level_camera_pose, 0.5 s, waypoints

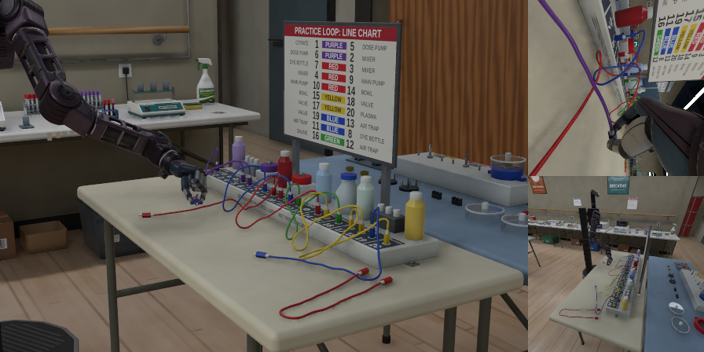R -175 471 1772, 14 74 -66, 99 -15 5, 0, tips 9 31 104, 14 49 106, 6 38 53, -8 34 48, -18 34 44. Base. Camera 526, 0 22 97, 100 0 0
R456618693514574434599485505000t500500500i500500500m500500500r500500500l500500500 B500500500

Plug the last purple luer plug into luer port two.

R445597700520593469595474482000t505519493i503480492r499502499l500501499
